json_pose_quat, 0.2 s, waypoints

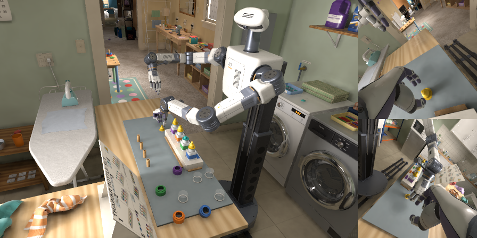R 450 -386 227, 0 1 -100, 0 100 1, 16, tips 15 25 124, 15 69 126, 6 43 74, -10 40 66, -22 39 59. L 461 -240 67, 0 0 -100, -18 98 0, 40, tips 15 -19 124, 24 -74 125, 6 -74 126, -10 -40 65, -21 -39 60. Base. Camera 850 1027 866, -32 -80 -50, -94 35 4
{"right": {"position": [0.450, -0.386, 0.227], "rotation": [0.002, -0.001, 1.000, 0.003], "gripper": 0.016, "thumb": [0.015, 0.025, 0.124], "index": [0.015, 0.069, 0.126], "middle": [0.006, 0.043, 0.074], "ring": [-0.010, 0.040, 0.066], "little": [-0.022, 0.039, 0.059]}, "left": {"position": [0.461, -0.240, 0.067], "rotation": [0.002, -0.091, 0.996, -0.001], "gripper": 0.040, "thumb": [0.015, -0.019, 0.124], "index": [0.024, -0.074, 0.125], "middle": [0.006, -0.074, 0.126], "ring": [-0.010, -0.040, 0.065], "little": [-0.021, -0.039, 0.060]}, "base": [0.000, 0.000, 0.000]}

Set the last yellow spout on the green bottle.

{"right": {"index": [0.015, 0.068, 0.126], "middle": [0.007, 0.043, 0.073], "ring": [-0.010, 0.040, 0.065], "little": [-0.021, 0.039, 0.058]}, "left": {"position": [0.461, -0.240, 0.051], "gripper": 0.038, "thumb": [0.015, -0.022, 0.124], "index": [0.024, -0.072, 0.125], "middle": [0.006, -0.071, 0.126], "little": [-0.021, -0.039, 0.059]}, "base": [0.000, -0.001, 0.000]}
